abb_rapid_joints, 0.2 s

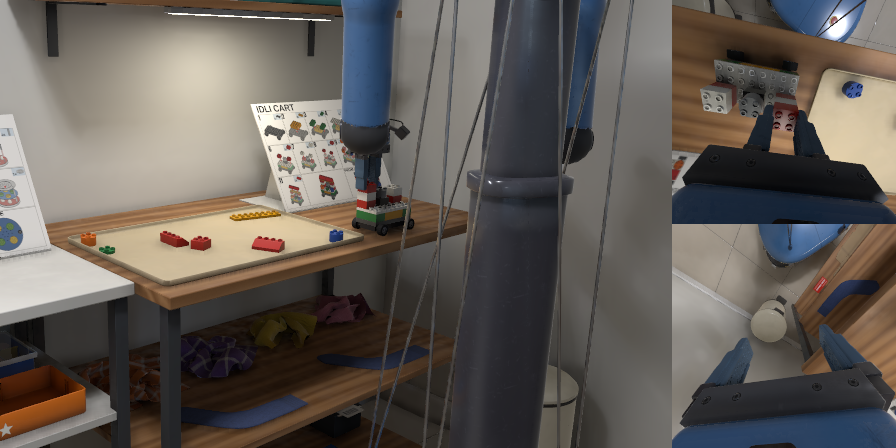R joints 20 -14 122 0 -107 0, 323 -304 115, 0 0 -100, 34 94 0, 94. L joints -25 6 100 0 -106 50, 433 49 115, 0 0 -100, -42 91 0, 30. Torso joints 816. Base. Camera -1282 786 487, 90 -35 -25, -35 -94 4
T_ROB_R: MoveAbsJ [19.8,-14.3,121.5,0.1,-107.4,-0.1], vmax, fine, tool0;
T_ROB_R: g_MoveTo 94.0;
T_ROB_L: MoveAbsJ [-25.1,6.3,100.1,0.0,-106.3,49.7], vmax, fine, tool0;
T_ROB_L: g_MoveTo 30.4;
Set_torso [815.7];
Set_base [0.0,0.0,0.0];

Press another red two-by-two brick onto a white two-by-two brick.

T_ROB_R: MoveAbsJ [19.5,-13.9,121.4,0.0,-107.7,0.1], vmax, fine, tool0;
T_ROB_L: MoveAbsJ [-25.0,6.1,98.4,0.1,-104.9,49.6], vmax, fine, tool0;
T_ROB_L: g_MoveTo 0.0;
Set_torso [814.4];
